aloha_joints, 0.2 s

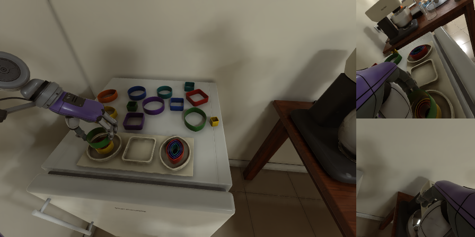R joints 149 45 -59 96 -94 115 -131, 468 -201 426, 0 0 -100, 100 0 0, 96, tips 15 -12 123, 21 106 124, 4 106 125, -13 107 122. L joints 115 112 -90 126 117 -58 -51, 319 358 67, 0 0 -100, -57 82 0, 54, tips 15 -10 124, 24 -79 125, 7 -79 125, -11 -43 55. Torso joints 369. Base. Head 26 45. Camera 178 35 401, 64 31 -70, 44 -90 0
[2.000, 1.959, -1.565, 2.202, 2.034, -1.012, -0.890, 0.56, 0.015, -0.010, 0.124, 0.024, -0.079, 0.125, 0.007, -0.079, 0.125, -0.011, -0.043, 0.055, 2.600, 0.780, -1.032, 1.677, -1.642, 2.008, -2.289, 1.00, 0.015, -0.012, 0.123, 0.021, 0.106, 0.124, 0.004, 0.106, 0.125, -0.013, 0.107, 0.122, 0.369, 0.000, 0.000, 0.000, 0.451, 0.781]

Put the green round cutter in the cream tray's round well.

[1.989, 1.952, -1.585, 2.203, 2.022, -0.984, -0.894, 0.41, 0.015, -0.019, 0.124, 0.023, -0.075, 0.125, 0.007, -0.074, 0.124, -0.011, -0.043, 0.055, 2.600, 0.779, -1.032, 1.677, -1.642, 2.008, -2.289, 1.00, 0.015, -0.012, 0.123, 0.021, 0.106, 0.124, 0.004, 0.106, 0.125, -0.013, 0.107, 0.122, 0.369, 0.000, 0.000, 0.000, 0.453, 0.781]
